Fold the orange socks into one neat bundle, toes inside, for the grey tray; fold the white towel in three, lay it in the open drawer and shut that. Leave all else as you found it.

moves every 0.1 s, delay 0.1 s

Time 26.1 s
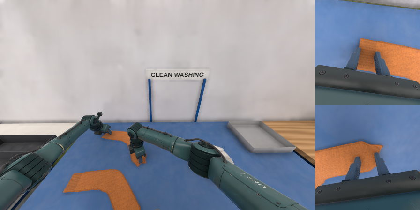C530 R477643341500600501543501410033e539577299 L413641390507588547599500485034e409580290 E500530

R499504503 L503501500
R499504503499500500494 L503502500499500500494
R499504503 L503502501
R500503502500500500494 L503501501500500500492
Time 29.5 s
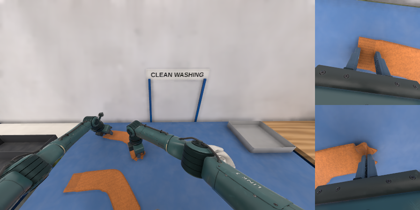C530 R475643345500600500543501410003e533575298 L415642389507588547599500485036e409581289 E500530

L500503501
L500504501
hold
hold
L501504501499500500492
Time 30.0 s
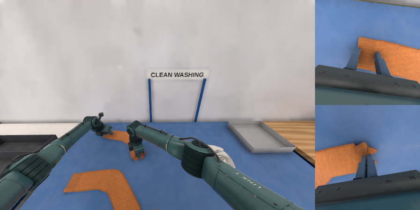C530 R475643345499600501543501410003e533575298 L414642390507588547599500485036e409581290 E500530

L502505501
L503505500500500500492
L504505499
L503505499499500500496
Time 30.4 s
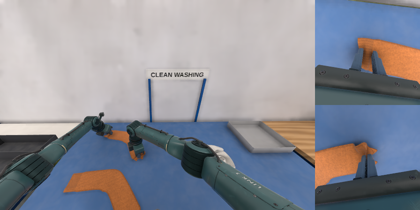C530 R475643345499600500543501410003e533575298 L415642390507588547599501485022e409581290 E500530

L504505499
L504506499499500500493
L504506499
L503506499499500500496
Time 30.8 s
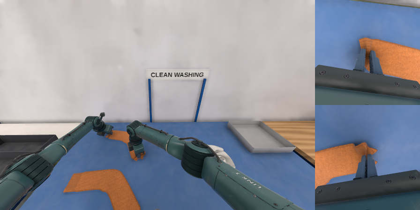C530 R475643345499600501543501410003e533575298 L417642390507588547599501485012e409581290 E500530

L504506499
L504506499499500500497
L505506498
L505506498
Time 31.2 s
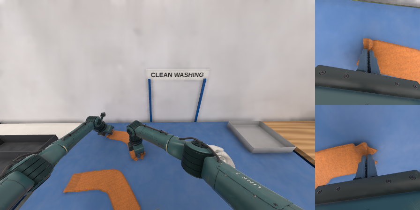C530 R475643345499600501543501410003e533575298 L418642390506588547599501485004e410582290 E500530

hold
hold
L501506499499500499509
hold
hold
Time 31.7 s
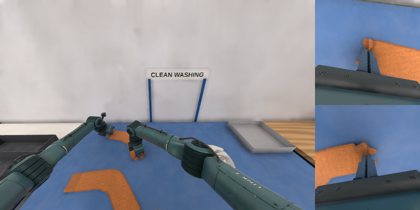C530 R475643345499600501543501410003e533575298 L419642389507588547599500485004e409582289 E500530

hold
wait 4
R501497499 L501500497
R501489496 L501493493
R502477493 L500480489
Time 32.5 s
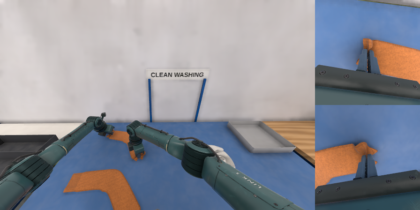C530 R476642345500600500543500410003e534575298 L419642389507588547599500485004e409582289 E500530

R502466490 L499468485
R503462486 L498464479
R503464482 L498466474
R504468478e517493507 L499469468499501500500
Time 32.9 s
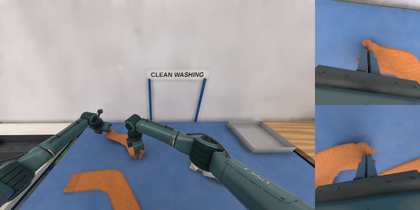C530 R477627339499600501543501410003e543572302 L418628380507588547599500485004e396579280 E500530

R505470474 L499470462499500500500
R506476471499498499500 L498476458495498500500
R506482470499495499500 L497482456490496500500
R506491469499493500500 L497491455485493500500e487487489
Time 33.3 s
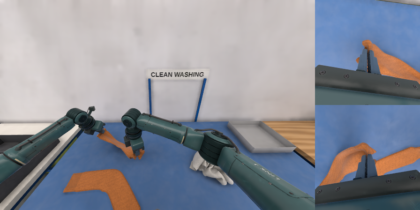C530 R479615329500600501544501410003e549571304 L418617366506589545599500486004e387576272 E500530

R506498467499490500500 L497498453480491500500e491489494
R506502467499489499500 L497502453478490500500
R505504468500489499500e509501500 L497504454477490501500
R503508472500491500500e508495502 L496508460481491501500
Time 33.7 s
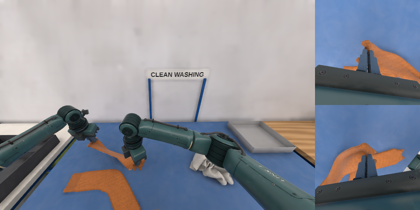C530 R481613315500600500556500417003e554574304 L416615346502598521600498499004e383572268 E500530

R501512476499494500500e504500500 L496512467486494500500
R497516478499497500500e498508497 L495517473492497500500
R493518479e494511495 L493518477
R491518477 L492518477
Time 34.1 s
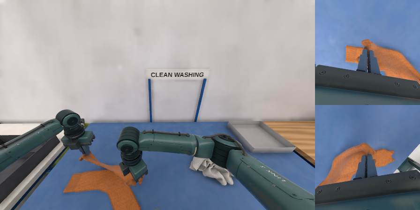C530 R481619303500600500564500423003e555576303 L414621330500600499600500509004e380571262 E500530

R491518476 L491517476
R491518477 L491517477
R491518478 L491518478
R492519480 L492519480499499499500
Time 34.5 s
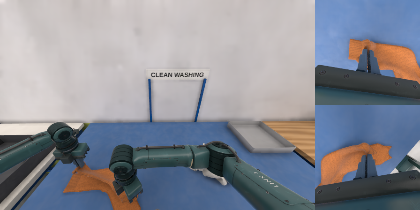C530 R478627294500600500564500423003e552580300 L411628321500600500600500509004e376569254 E500530

R493519482 L493519482
R495517486 L494518487500500500500
R498515490500500500511 L494515491500500500510
R501510492e501509495 L494510495500500500509
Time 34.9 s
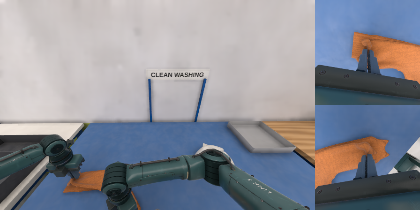C530 R475635286500600500564500423003e549585297 L407636313500600499600500510004e373567248 E500530

R503505493500500500522e503507496 L493505498500500500520
R505501494 L492501499
R505500495500500500520 L492500500500500500524
R504500496 L495500500
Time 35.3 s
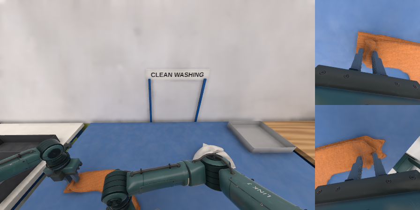C530 R476638282500600500564500423028e549588295 L404639311501600499600500510027e373565246 E500530

R503500497 L497500500
hold
hold
hold
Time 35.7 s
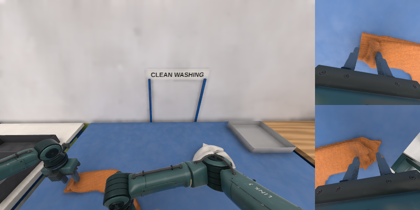C530 R477638281500600500564500423042e550588295 L403639311500600499600500509042e372565245 E500530

hold
hold
R499500499 L500500499
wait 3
R500494500 L502494499
R500487500500499500500 L505487498
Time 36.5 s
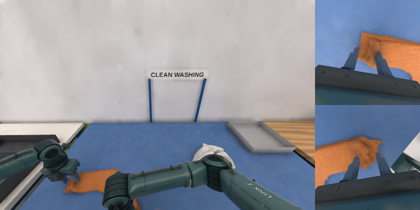C530 R477637281501600500564500423042e550588295 L403639311501600499600500509042e372564245 E500530

R502479501500498500500 L511478496500501500500
R506472502500497500504 L517472493500502500516
R516472506500490500500 L524474491500506500500
R527476510500483500500 L531481489500510500500
